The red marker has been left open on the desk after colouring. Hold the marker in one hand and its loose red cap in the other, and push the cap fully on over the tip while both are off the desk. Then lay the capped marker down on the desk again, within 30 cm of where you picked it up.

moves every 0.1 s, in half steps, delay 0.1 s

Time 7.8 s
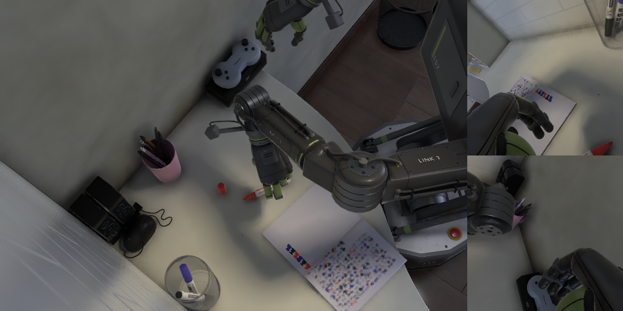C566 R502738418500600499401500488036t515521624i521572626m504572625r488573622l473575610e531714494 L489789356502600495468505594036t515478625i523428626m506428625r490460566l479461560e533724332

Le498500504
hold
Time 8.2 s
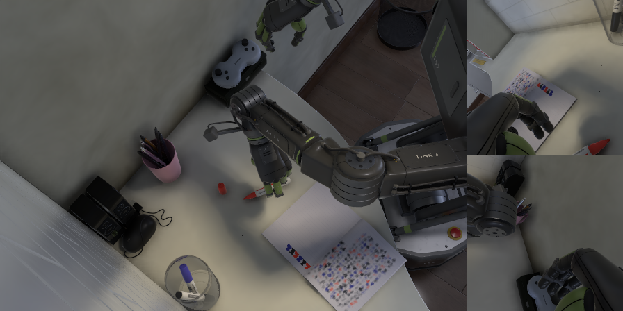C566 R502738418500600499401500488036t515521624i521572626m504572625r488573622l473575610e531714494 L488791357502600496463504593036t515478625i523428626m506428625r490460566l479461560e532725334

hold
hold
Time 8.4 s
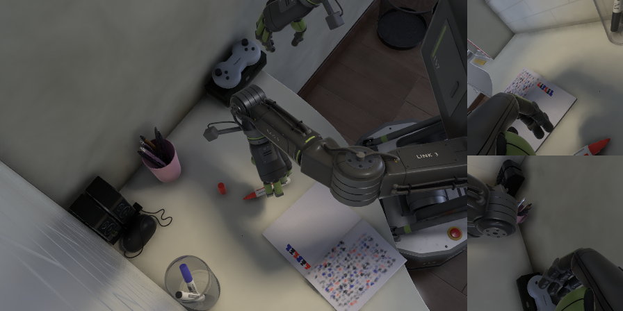C566 R502738418500600499401500488036t515521624i521572626m504572625r488573622l473575610e531714494 L488791357502600496463505593036t515478625i523428626m506428625r490460566l479461560e532725334

L503498497
R503496497 L505496496
R505496496
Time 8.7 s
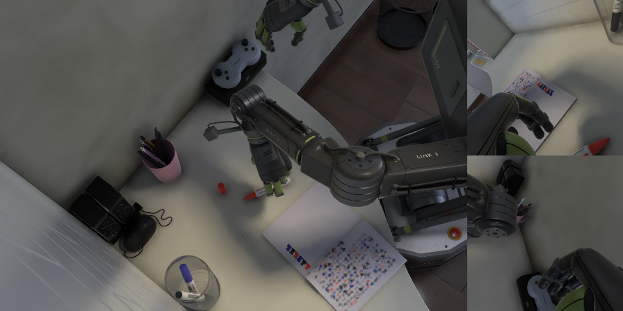C566 R502738418500600499401500488036t515521624i521572626m504572625r488573622l473575610e531714494 L489791357502600496463505593036t515478625i523428626m506428625r490460566l479461560e532725334

L502496499
hold
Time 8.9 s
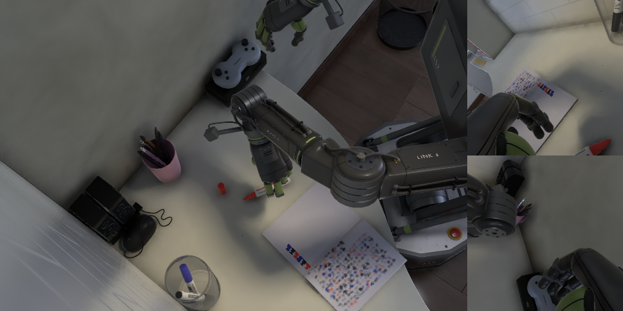C566 R502738418500600499401500489036t515521624i521572626m504572625r488573622l473575610e531714494 L489790357502600496463505593036t515478625i523428626m506428625r490460566l479461560e532725333

hold
L500510503e499498511
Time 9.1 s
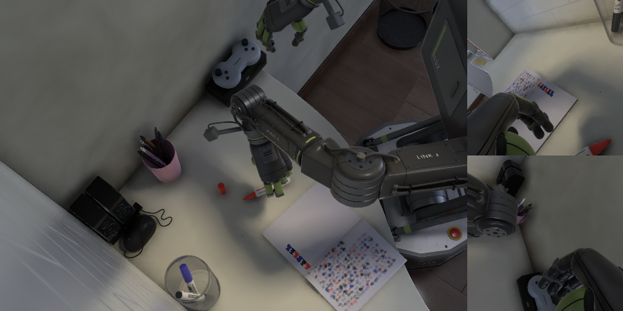C566 R502738418500600499401500488036t515521624i521572626m504572625r488573622l473575610e531714494 L489790357502600496463504593036t515478625i523428626m506428625r490460566l479461560e532724334

L497522505e497500521
L495534507e495510522
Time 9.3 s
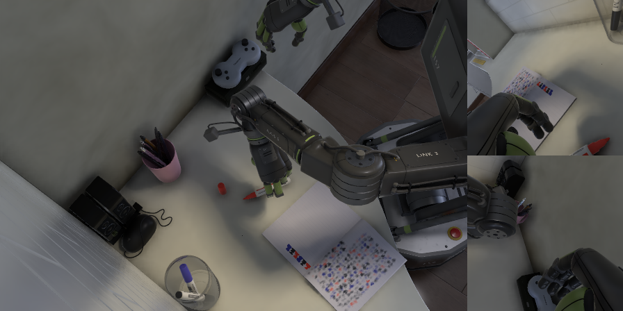C566 R502738418500600499401500488036t515521624i521572626m504572625r488573622l473575610e531714494 L488792358502600496463505593036t515478625i523428626m506428625r490460566l479461560e532724334

L497540505e494522518
L498544501
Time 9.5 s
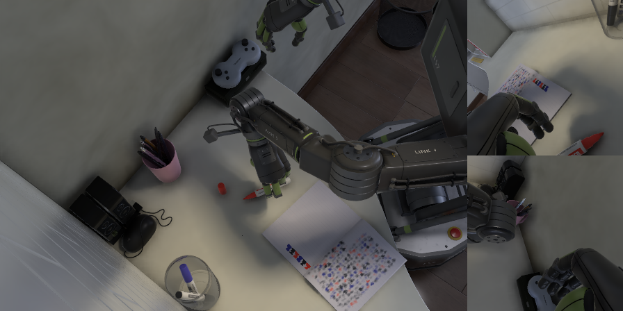C566 R502737418500600499401500488036t515521624i521572626m504572625r488573622l473575610e531714494 L488796358502600496463505593036t515478625i523428626m506428625r490460566l479461560e532725337

L500542500
L502536499
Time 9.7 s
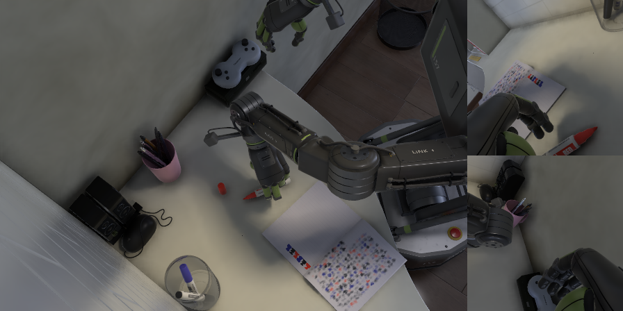C566 R502738418500600499401500488036t515521624i521572626m504572625r488573622l473575610e531714494 L487801359502600496463505593036t515478625i523428626m506428625r490460566l479461560e531728338

L502532499
L502524499
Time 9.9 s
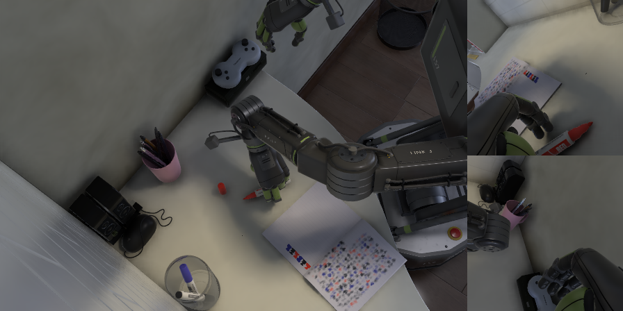C566 R502738418500600499401500488036t515521624i521572626m504572625r488573622l473575610e531714494 L487805359502600496463505593036t515478625i523428626m506428625r490460566l479461560e531731339

L503516497
L503516497
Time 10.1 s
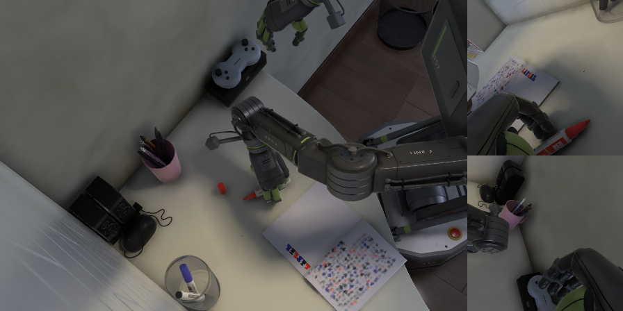C566 R502737418500600499401500488036t515521624i521572626m504572625r488573622l473575610e531714494 L487806359501600496463504593034t515477624i523428626m506428625r490460566l479461560e531732339

L503516497t500502500
hold
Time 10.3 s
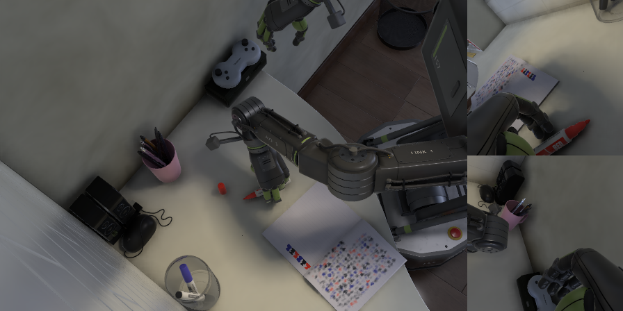C566 R502737418500600499401500488036t515521624i521572626m504572625r488573622l473575610e531714494 L487806359500600496463503593034t514477624i523428626m506428625r490460566l479461560e531732339

Lt501503501
R502498499 L505514496t501499501i500506500m500505500
L505506496t501498501
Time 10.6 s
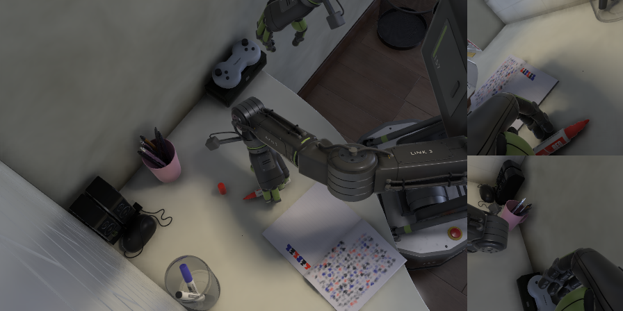C566 R502737418500600499401500488036t515521624i521572626m504572625r488573622l473575610e531714494 L487806359500600497463503593034t514477623i523428626m506428625r490460566l479461560e531732339

L505500496t501497501i500506500m500505500
Li500506500m500505500
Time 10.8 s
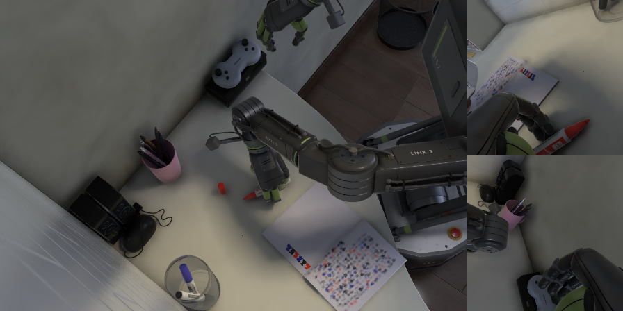C566 R502738418500600499401500488036t515521624i521572626m504572625r488573622l473575610e531714494 L487806359501600497463503593030t515477624i523432626m506432625r490460566l479461560e531732338

Lt500495500i500506500m501505500
Lt501494500i500507500m501505500
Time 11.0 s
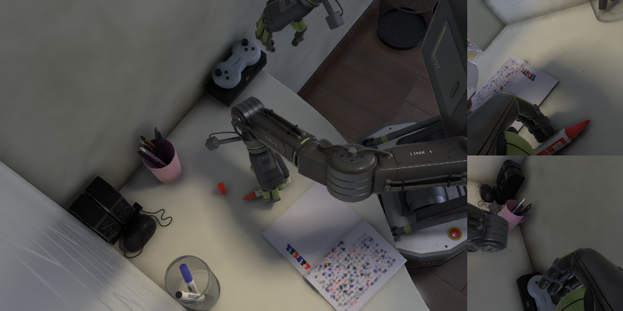C566 R502738418500600499401500488036t515521624i521572626m504572625r488573622l473575610e531714494 L487806359501600497463504593027t514477625i523435626m506434625r490460566l479461560e531732338

Lt501493500i500507500m500505500
Lt500493500i500507500m500505500
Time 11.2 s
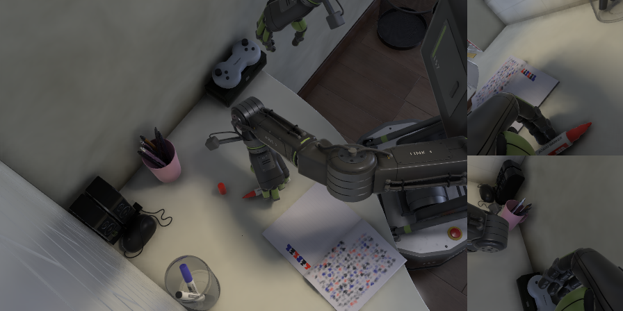C566 R502738418500600499401500488036t515521624i521572626m504572625r488573622l473575610e531714494 L487806359501600496463504593021t515475625i523439626m507438625r490460566l479461560e531732338

Lt500493500i500507500m500506500
Lt500497499i500502499m500506500
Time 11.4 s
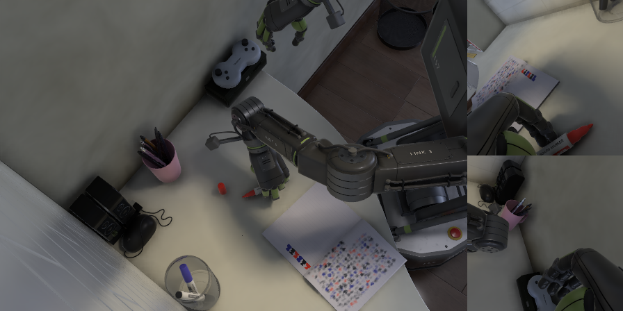C566 R502737418500600499401500488036t515521624i521572626m504572625r488573622l473575610e531714494 L487806359501600496463504593016t515473625i524443626m506441626r490460566l479461560e531732338

Lm500503500
Lt501481495i498511496m499506497r500500498l500500499
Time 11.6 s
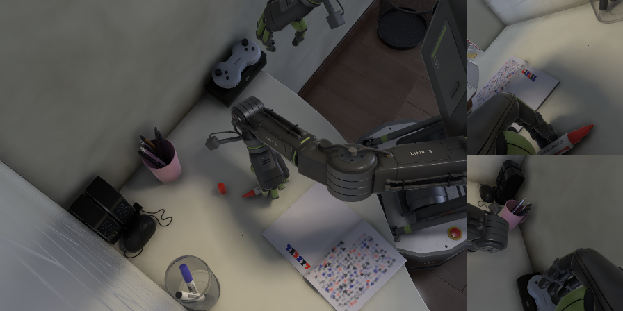C566 R502737418500600499401500488036t515521624i521572626m504572625r488573622l473575610e531714494 L487806359501600496463504593014t515473626i524444627m507444626r490460566l479461560e531732338

Lt503468489i496517494m499511493r500500497l501500497
Lt505459482i495521491m499515490r500500497
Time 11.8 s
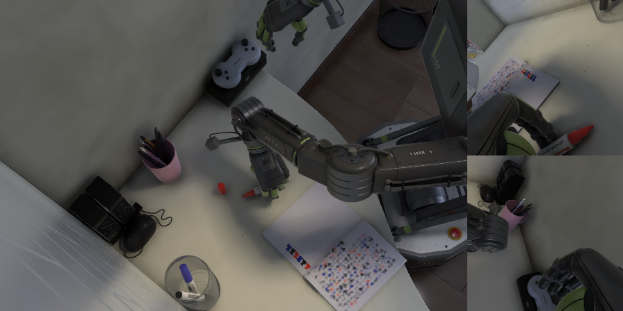C566 R502737418500600499401500488036t515521624i521572626m504572625r488573622l473575610e531714494 L487806359501600496463504593013t515473625i524445626m506444626r490460566l478461560e531732338

Lm499516491r500500497l501499497
Lt505461483r500500497
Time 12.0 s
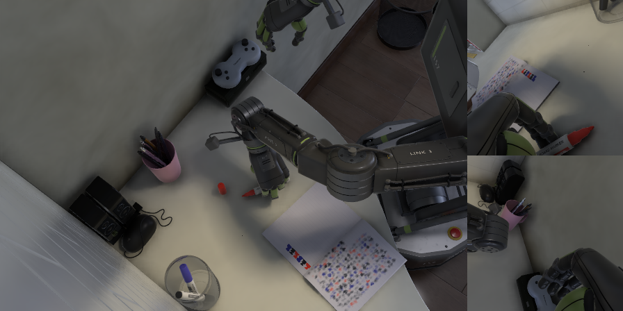C566 R502738418500600499401500488036t515521624i521572626m504572625r488573622l473575610e531714494 L487806359501600496463504593011t514471625i523446626m508444625r490460564l479461557e531732338

Lt506462483r500500497l500500498
Lm500516491r500500497l500500498
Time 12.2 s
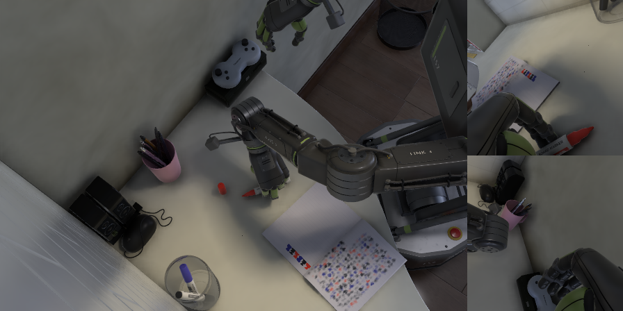C566 R502738418500600499401500488036t515521624i521572626m504572625r488573622l473575610e531714494 L487806358501600496463504593011t513470625i523445626m505444625r490460562l479460556e531732338

hold
Lr500502498l500499498
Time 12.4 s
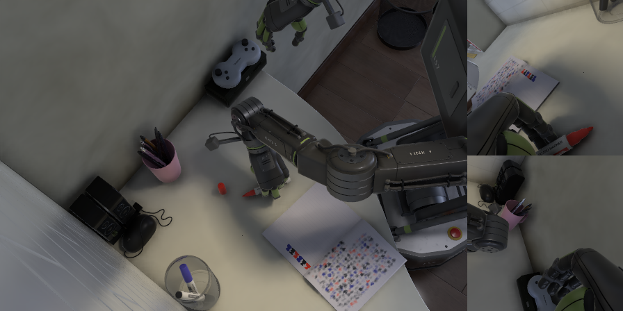C566 R502738418500600499401500488036t515521624i521572626m504572625r488573622l473575610e531714494 L487806358501600496463504593011t513470625i523446626m503444625r490460560l479460555e531732339

Lt505467487i497518492
hold
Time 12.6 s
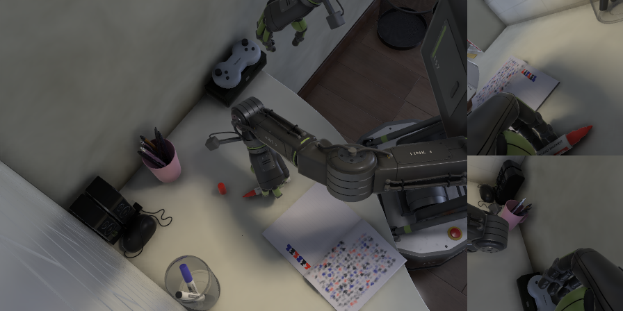C566 R502737418500600499401500488036t515521624i521572626m504572625r488573622l473575610e531714494 L487806358501600496463504593010t514471625i523445626m500445625r490461559l479460554e531732339

hold
Li491518492m504516491
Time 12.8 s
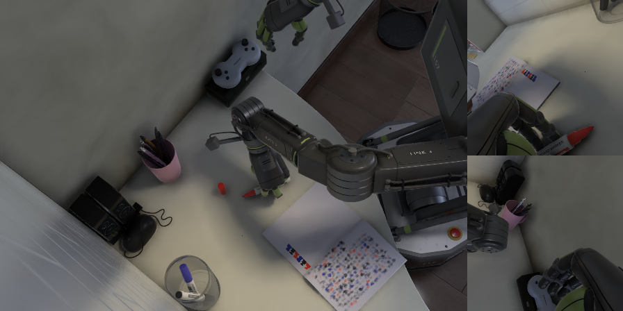C566 R502737418500600499401500488036t515521624i521572626m504572625r488573622l473575610e531714494 L487806358501600496463504593010t514471625i528447626m501445625r490462558l479459553e531732338

hold
hold
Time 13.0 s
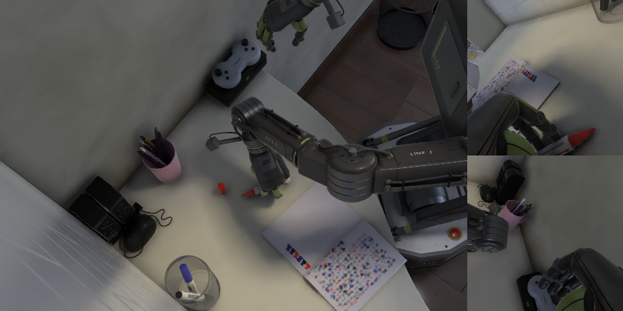C566 R502737418500600499401500488036t515521624i521572626m504572625r488573622l473575610e531714494 L487806358501600496463504593010t514472625i529448626m503445625r490462558l479459553e531732338

hold
hold
